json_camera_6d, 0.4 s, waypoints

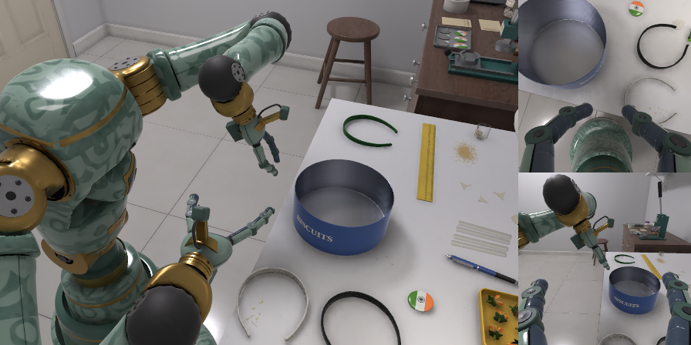R -35 42 541, 30 -57 77, 95 15 -27, 83, tips 0 -50 96, 0 49 97. L 27 -15 737, 48 71 51, -15 64 -76, 21, tips 0 18 96, 0 -14 96. Camera 1436, 0 -76 -65
{"right": {"position": [-0.035, 0.042, 0.541], "rotation": [-0.039, -0.810, -0.585, 0.952, 0.147, -0.267], "gripper": 0.083, "thumb": [0.000, -0.050, 0.096], "index": [0.000, 0.049, 0.097]}, "left": {"position": [0.027, -0.015, 0.737], "rotation": [0.866, -0.286, -0.411, -0.148, 0.639, -0.755], "gripper": 0.021, "thumb": [0.000, 0.018, 0.096], "index": [0.000, -0.014, 0.096]}}

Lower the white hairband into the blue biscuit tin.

{"right": {"position": [-0.035, 0.042, 0.541], "rotation": [-0.040, -0.810, -0.585, 0.952, 0.146, -0.267], "gripper": 0.083, "thumb": [0.000, -0.049, 0.096], "index": [0.000, 0.049, 0.097]}, "left": {"position": [0.024, 0.125, 0.774], "rotation": [0.905, -0.225, -0.360, -0.136, 0.648, -0.749], "gripper": 0.026, "thumb": [0.000, 0.018, 0.097], "index": [0.000, -0.019, 0.097]}}
